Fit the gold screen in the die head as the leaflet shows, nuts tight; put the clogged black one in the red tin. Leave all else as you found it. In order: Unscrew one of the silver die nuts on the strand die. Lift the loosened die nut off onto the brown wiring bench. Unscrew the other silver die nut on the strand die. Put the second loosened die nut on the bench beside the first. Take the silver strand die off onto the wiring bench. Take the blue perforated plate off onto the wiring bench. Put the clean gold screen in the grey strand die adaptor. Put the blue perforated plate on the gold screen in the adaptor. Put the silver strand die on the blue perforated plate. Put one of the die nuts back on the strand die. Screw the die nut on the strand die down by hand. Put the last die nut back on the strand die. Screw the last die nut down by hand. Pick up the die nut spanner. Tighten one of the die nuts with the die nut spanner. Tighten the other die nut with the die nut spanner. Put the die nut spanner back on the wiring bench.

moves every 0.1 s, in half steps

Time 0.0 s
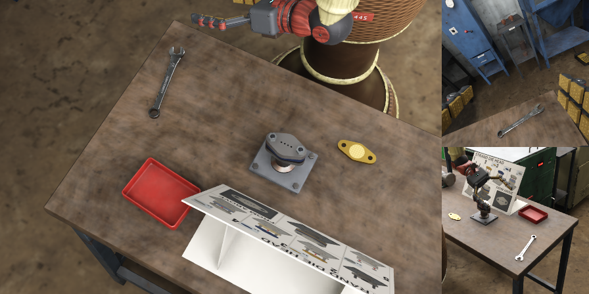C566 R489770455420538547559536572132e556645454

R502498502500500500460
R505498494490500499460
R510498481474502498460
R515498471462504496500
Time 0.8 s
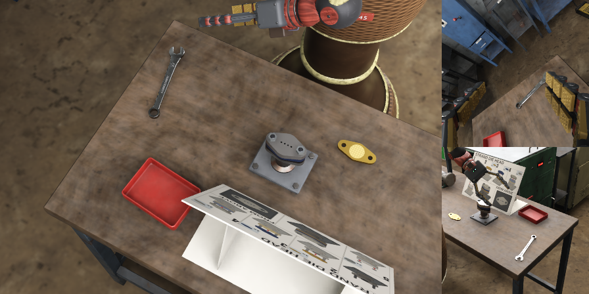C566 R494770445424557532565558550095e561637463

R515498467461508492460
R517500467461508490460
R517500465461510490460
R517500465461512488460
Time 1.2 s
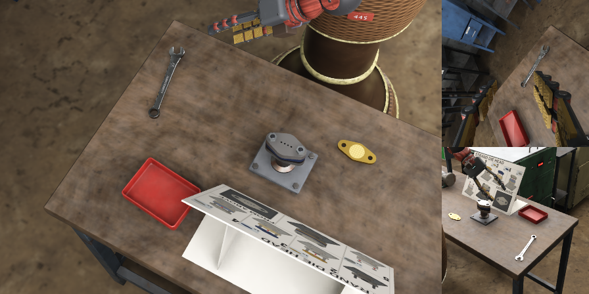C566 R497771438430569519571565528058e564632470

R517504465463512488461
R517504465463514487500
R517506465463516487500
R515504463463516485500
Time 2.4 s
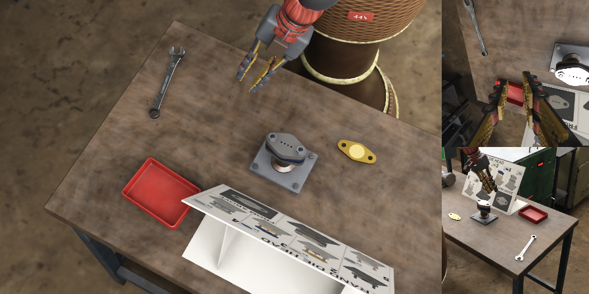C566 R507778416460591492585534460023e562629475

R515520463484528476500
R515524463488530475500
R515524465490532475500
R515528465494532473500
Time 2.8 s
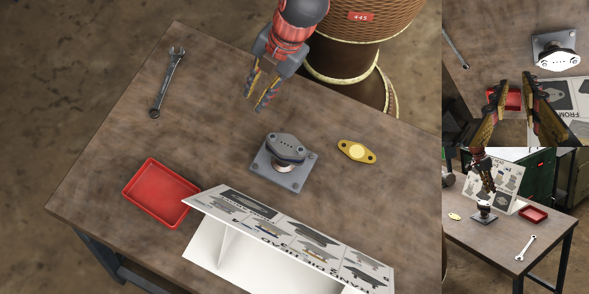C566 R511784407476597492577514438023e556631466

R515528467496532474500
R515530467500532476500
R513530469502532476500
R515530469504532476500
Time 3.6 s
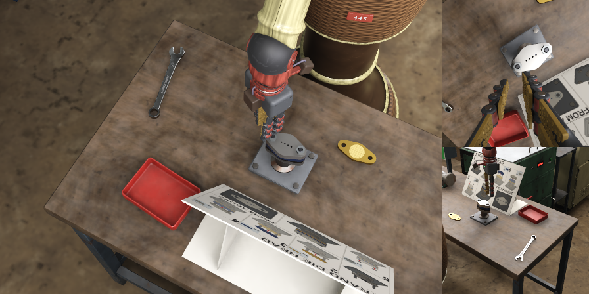C566 R515795396500600500553500415023e545641451

hold
hold
R502498502
hold
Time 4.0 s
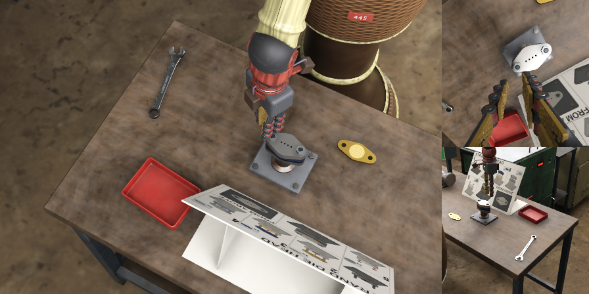C566 R515795396500600500552500415023e545641451

R502496504
hold
hold
hold
hold
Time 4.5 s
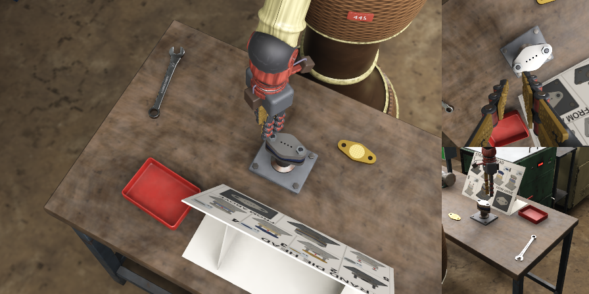C566 R515794397500600500552500415023e545641451

R508508503500514502505
R514518505500528502500
R520526506500534500500
R518524504500534500500
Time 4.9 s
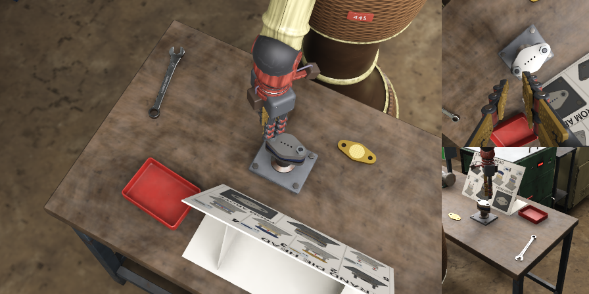C566 R517798397500600500539500408023e546643450

R514526505500534500500
R510526503498536500500
R508528503498536500500
R506528505500534500500
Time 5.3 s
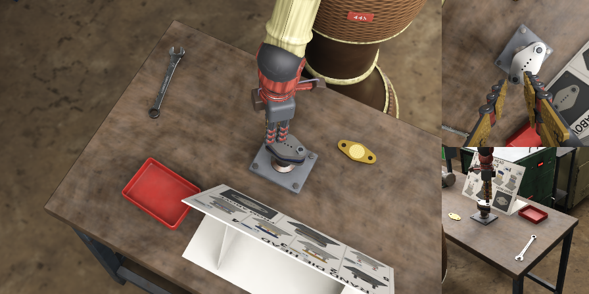C566 R519803397500600500518500402028e545646447

R504524504500530500500
R502518502500528500500
R502510502500538500500
R502502502500552502500
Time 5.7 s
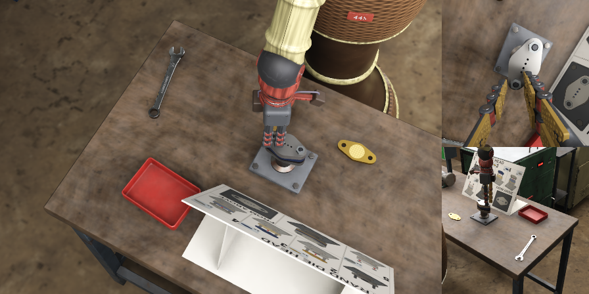C566 R519808398500600501496501400028e544649445

R500496500498560502500
R502496502498556500500
R502498502500536500500
hold
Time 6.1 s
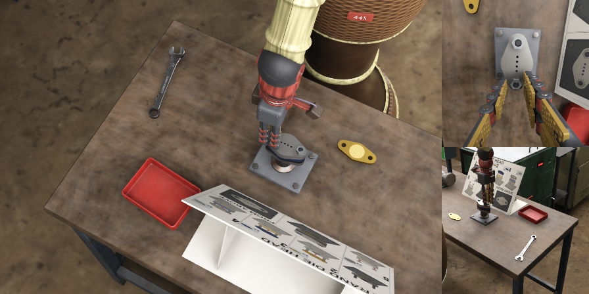C566 R519809398500600500457500410028e544649445

hold
hold
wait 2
R502494502
hold
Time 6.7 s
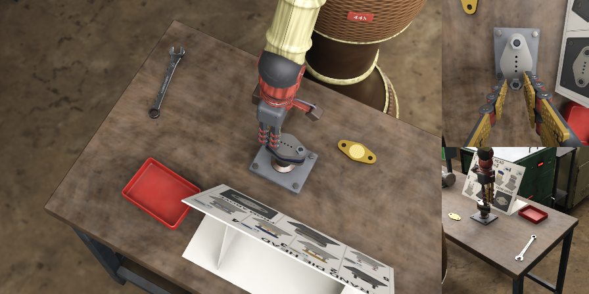C566 R519809397500600500456500410028e544649445

hold
hold
R502496502500500500478
hold
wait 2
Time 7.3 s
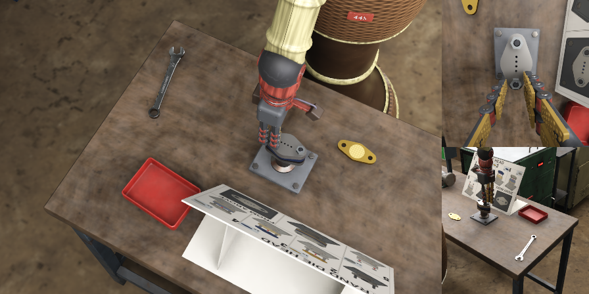C566 R519808397500600500456500410027e544649445

hold
hold
hold
hold
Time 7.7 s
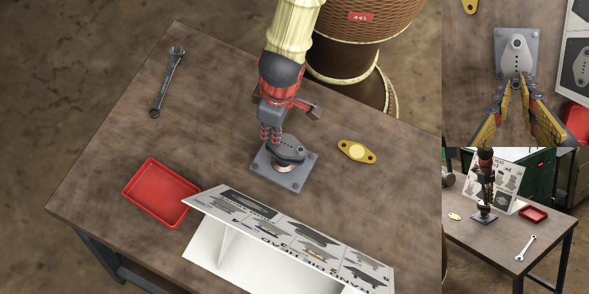C566 R520808398500600500456500410016e544649445

R502498500500494500500
R502498500500456500500
R502496502498412500500
R502496500498388500500
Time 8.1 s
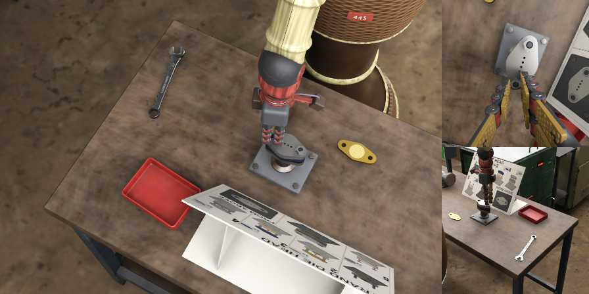C566 R519808397500600500494500400017e544649445

R502496502500382500500
R504498502500382500500
R504498502500382500500
R504498504500384500500
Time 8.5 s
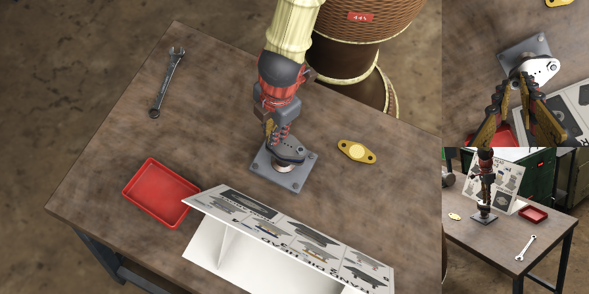C566 R519808397500600500569500427016e544649445

R504498504500384500500
R504498504500384500500
R504498504502382500500
R504498504502382500500
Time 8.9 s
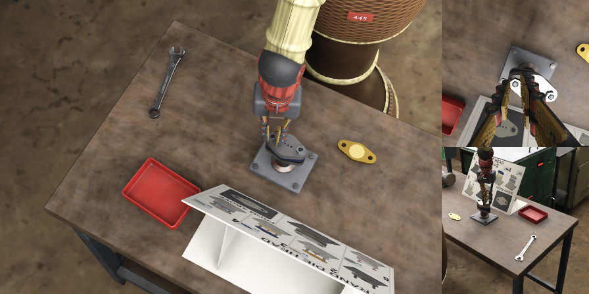C566 R519808397500600500600500500016e544649446

R502498504500384500500
R502498504500384500500
R502498504500384500500
R502498504500384500500
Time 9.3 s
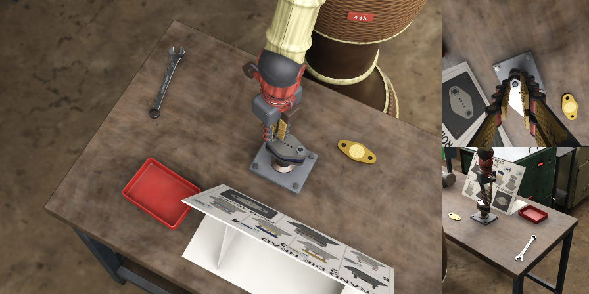C566 R520808397500600500569500573016e544649446

R502498504500384500500
R502498504500384500500
R502498502500382500500
R502498502500382500500
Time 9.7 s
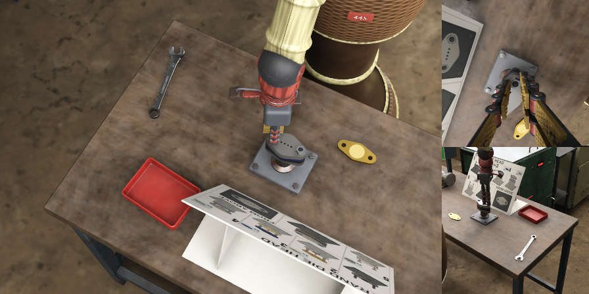C566 R520808397501600500494500600016e544649446

R500498502500384500500
R500498502500384500500
R500498502498392500500
R500498502498428500500
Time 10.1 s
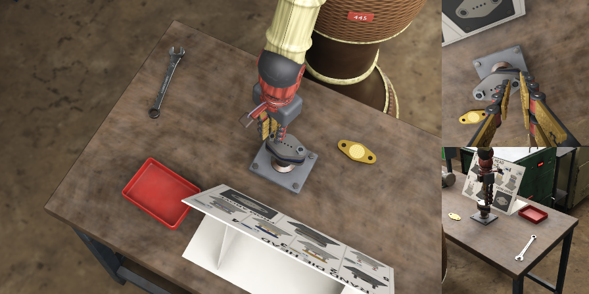C566 R520808397500600500431500573016e544649446

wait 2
R502498500
hold
R502498500500502500510
R502498500500504500508
R502498500500530500500
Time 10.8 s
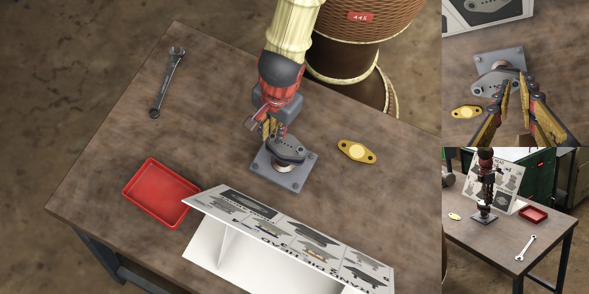C566 R520808397500600500423500563016e544649446

R502498500500572502500
R500498500500606502500
R502496502500620500500
R502496502500620500500
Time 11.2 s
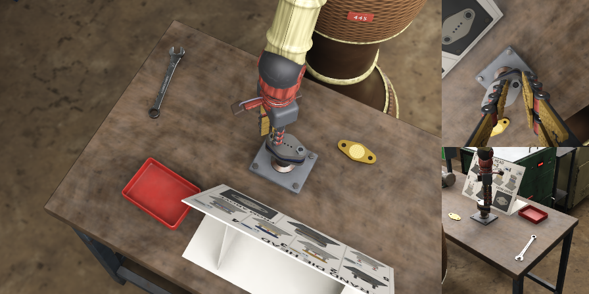C566 R520809397500600500475500597024e544650446

R502496502500620500500
R500496502500620502500
R500496502500620502500
R502496502500620500500
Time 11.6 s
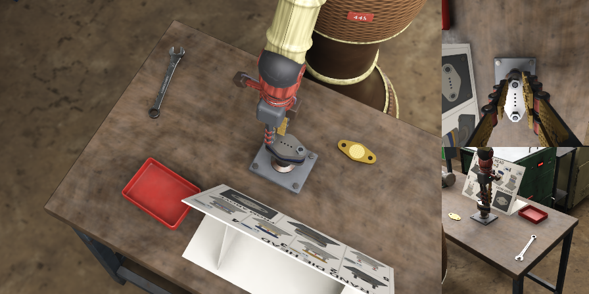C566 R520808397500600500555500583024e545649446

R502496500500620500500
R502496502500620500500
R502498502500618500500
R502498502500618500500
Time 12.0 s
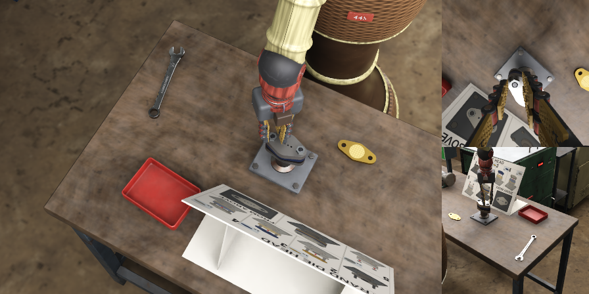C566 R520808397500600500599500515024e545649446

R500496502500620500500
R500496502500620500500
R502496502500620500500
R502498502500620500500
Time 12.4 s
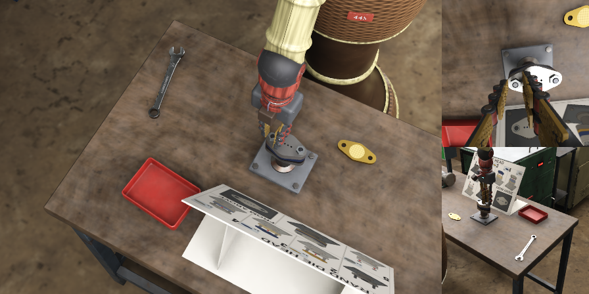C566 R519808397500600500583500445024e544650446

R502498502500620500500
R502496502500620500500
R502496502500618500500
R502496502500618500500
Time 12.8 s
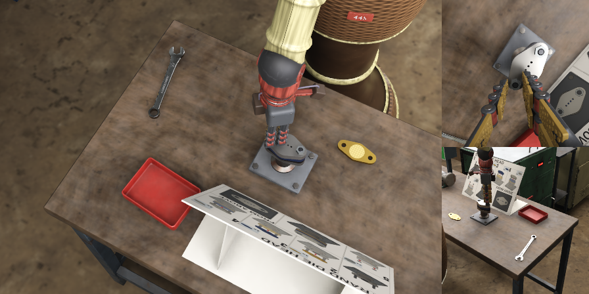C566 R520808397500600500504500400024e545649446

R502498502500620500500
R502496502500620500500
R502496502500620500500
R502496502500620500500
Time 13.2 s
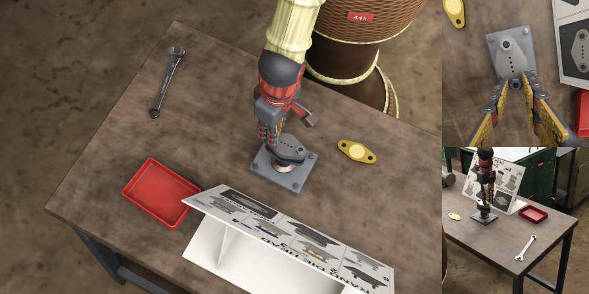C566 R520808397500600500429500430024e544649446

R502498502500620500500
R500498502500618500500
R500496502502618500500
R502496502502594500500
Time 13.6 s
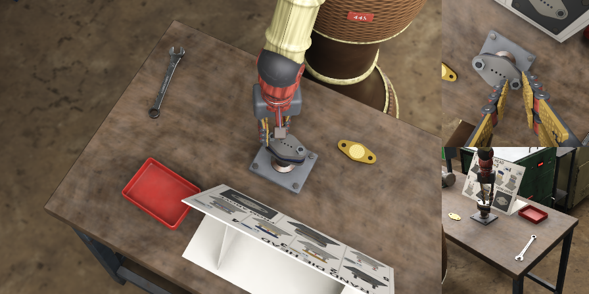C566 R519809397500600500400500495024e544650446

R502496500500550502500
hold
R502496502500502500500
hold
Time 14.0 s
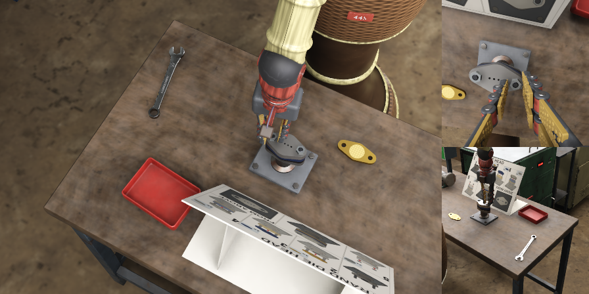C566 R520808397500600500404500528024e545650446

hold
R502498500500498500486
R502498500500496500500
R502496502500494500500
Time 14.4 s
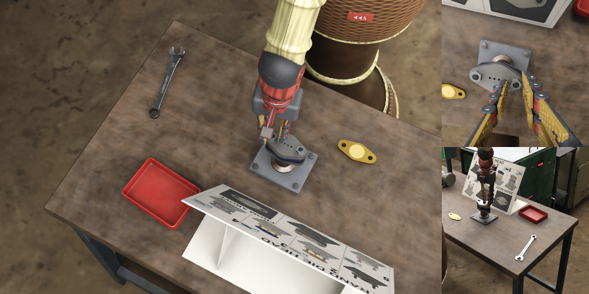C566 R520809397500600501404500527024e544650446

R500496502498488500500
R502496502498450500500
R500496502500410500500
R500496502500386502500
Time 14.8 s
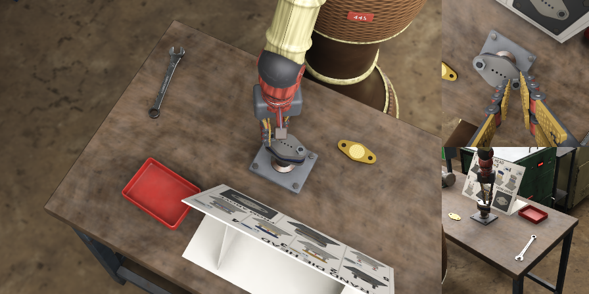C566 R520808397500600501401501484016e544650446

R500496502500382500493
R500496502498380500500
R500496502500380500500
R500496500500380500500
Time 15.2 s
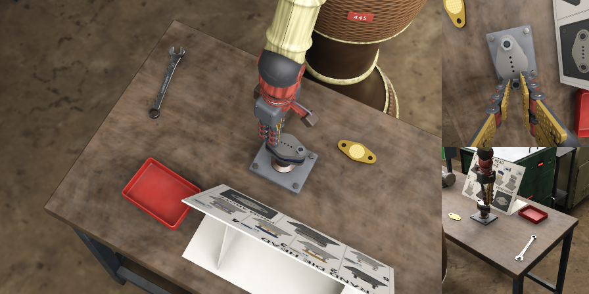C566 R520808398500600500437500422016e545650446

R502496500500380500500
R502496500498382500500
R502496500498382500500
R502496500500380500500
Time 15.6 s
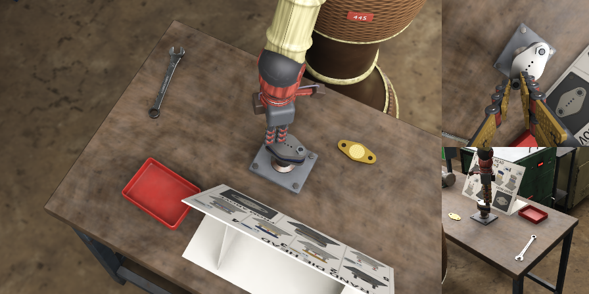C566 R519808398500600500525500403016e545650446

R502496500500380500500
R502496500500380500500
R504496500500382500500
R504496500500380498500
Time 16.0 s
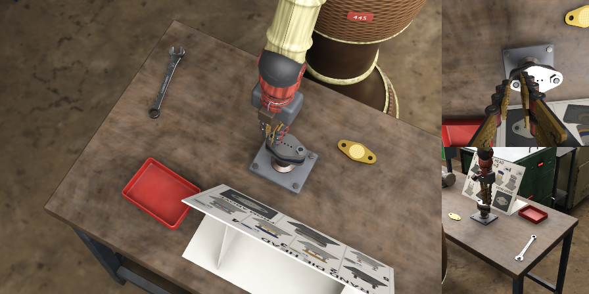C566 R519808397499600500583501445016e545650446

R504496500500380498500
R504496500500380500500
R504496502498382500500
R504496502498382500500
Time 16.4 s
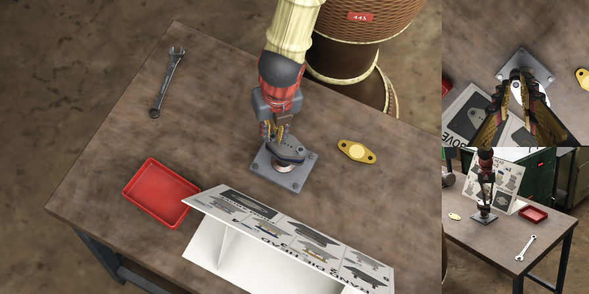C566 R519808397500600500597500525016e545650446

R504496502500380500500
R504496502500380500500
R504496502500380500500
R504496502500382500500
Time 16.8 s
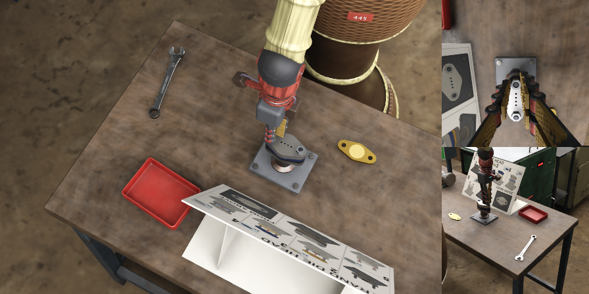C566 R519808397500600500546500589016e545650446

R504496504500380500500
R504496504500380500500
R504496504500380500500
R502496504500382500500
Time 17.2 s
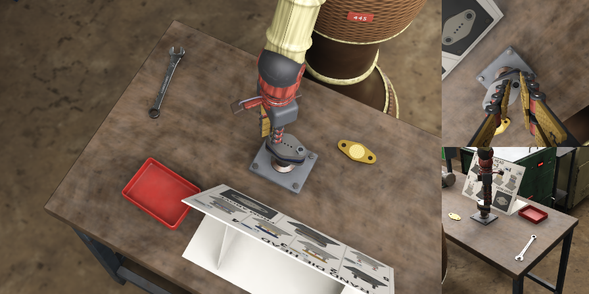C566 R520808397500600500465500594016e545649446

R502496504500388500500
R502496504500428500500
R502496504500470500500
hold
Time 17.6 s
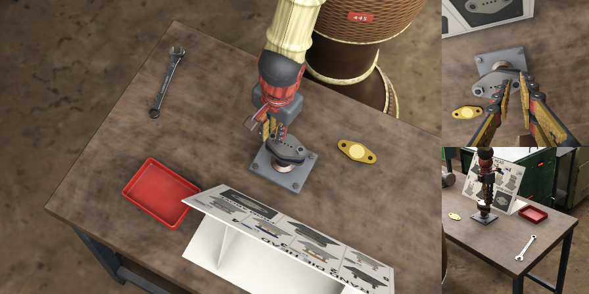C566 R520808397500600500422500563016e545650447

hold
R502496504500502500510
R502496504500512500507
R502496504502550500500
R502496502502592500500
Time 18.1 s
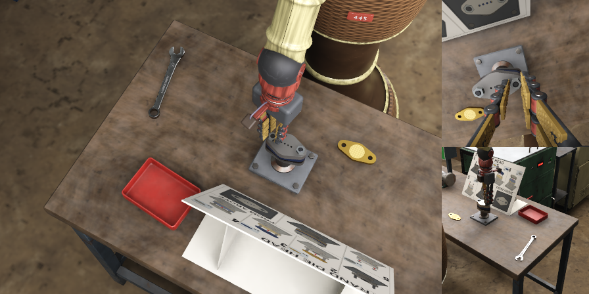C566 R520808398500600500431500572022e545649447

R500496500500616500500
R500498500500620502500
R500498502500620502500
R502498502500620500500
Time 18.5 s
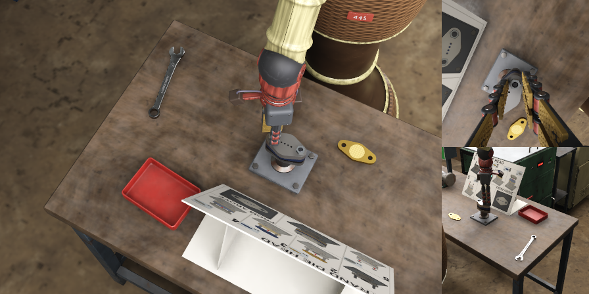C566 R520808397500600500506500600023e545650446

R502496502500620500500
R502496502500620500500
R502496500500620500500
R502496502500620500500
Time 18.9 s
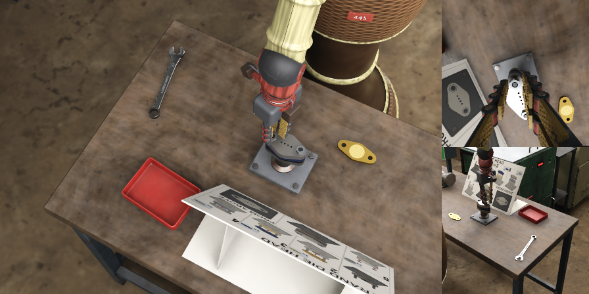C566 R520808397500600500578500562023e545650447

R500496502500618500500
R500496502500618500500
R502498502500620500500
R502498502500620500500
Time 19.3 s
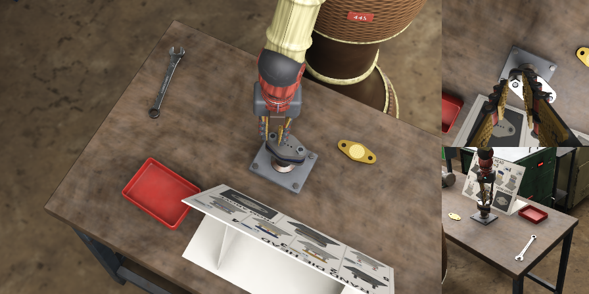C566 R519808397500600500599500484023e545650447

R502498502500620500500
R502496502500620500500
R502496502500620500500
R502496502500620500500
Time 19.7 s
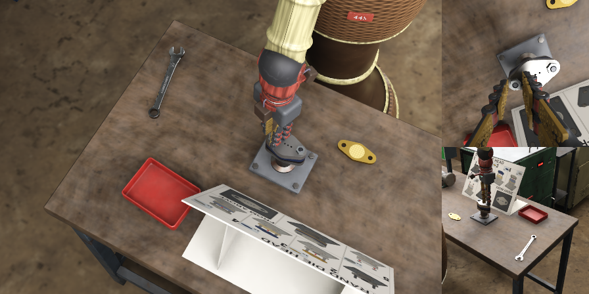C566 R520808397500600500554500416023e545650447

R502496502500620500500
R502496502500620500500
R502496500500618500500
R502498500500618500500
